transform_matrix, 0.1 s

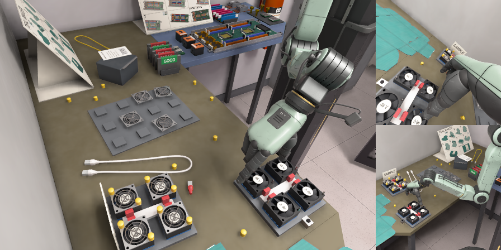R 484 221 95, -1 0 -100, 99 -13 -1, 84, tips 19 -14 147, 20 125 148, 7 53 89, -13 48 80. Base. Camera 889 398 594, -48 -55 -69, -79 61 5
matrix: 0.128 0.992 -0.010 0.484 0.992 -0.128 0.001 0.221 0.000 -0.011 -1.000 0.095; gripper: 0.084; thumb: 0.019 -0.014 0.147; index: 0.020 0.125 0.148; middle: 0.007 0.053 0.089; ring: -0.013 0.048 0.080
base: 0.000 0.000 0.000

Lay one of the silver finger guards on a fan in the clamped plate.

matrix: 0.123 0.992 -0.011 0.484 0.992 -0.123 0.001 0.217 0.000 -0.011 -1.000 0.097; gripper: 0.081; thumb: 0.019 -0.010 0.148; index: 0.020 0.121 0.149
